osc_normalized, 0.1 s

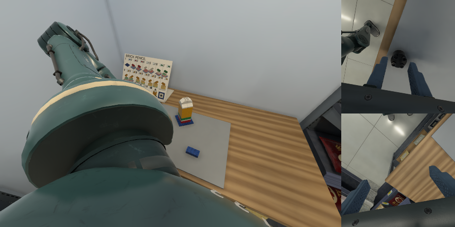R 346 -102 388, 0 0 -100, 0 100 0, 110. L 145 389 51, -1 0 -100, 71 70 0, 38. Base. Head 60 43. Camera 70 72 573, 36 63 -69, 87 -50 0

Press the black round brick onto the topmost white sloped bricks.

[0.000, 0.000, 0.000, 0.000, 0.000, 0.000, -1.00, -0.002, 0.004, -0.013, 0.000, 0.000, -0.007, 0.30, 0.000, 0.000, 0.000, 0.000, 0.000]
